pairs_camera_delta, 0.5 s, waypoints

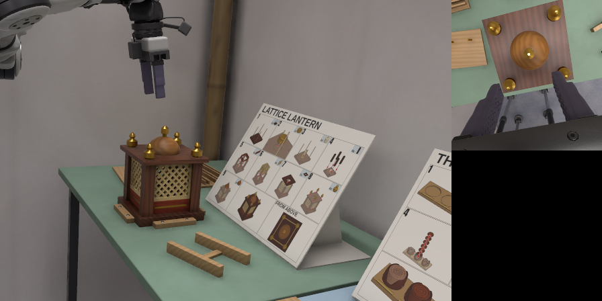R -163 -136 1135, 6 95 30, 49 23 -84, 59. Base. Camera 420, 9 -97 -22

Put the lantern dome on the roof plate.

position x=-9 y=-20 z=-7 rotation rx=+0.0 ry=-0.1 rz=+0.3 | base forward=+0 left=+0 turn_left=+0.0
